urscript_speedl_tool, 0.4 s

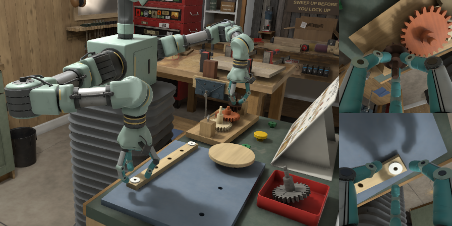R -79 507 847, 0 100 0, -100 0 9, 55, tips 0 -35 146, 31 18 146, -31 18 147. L 304 459 1391, 0 100 0, -57 0 -82, 19, tips 0 18 145, 16 -8 145, -16 -8 145. Base. Camera 565, 1 35 94, 100 -4 0

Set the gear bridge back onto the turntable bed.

speedl(in_tool([-0.001, -0.001, 0.000, 0.00, 0.00, 0.00]), a=5) # right
rq_move(156) # right
set_thumb([0.000, 0.000, 0.000]) # right
set_index([0.000, 0.000, 0.000]) # right
set_middle([0.000, 0.000, 0.000]) # right
speedl(in_tool([0.000, -0.003, 0.000, 0.00, 0.00, 0.00]), a=5) # left
rq_move(248) # left
set_thumb([0.000, 0.000, 0.000]) # left
set_index([0.000, 0.000, 0.000]) # left
set_middle([0.001, -0.002, 0.001]) # left
set_base([0.000, 0.000, 0.000])
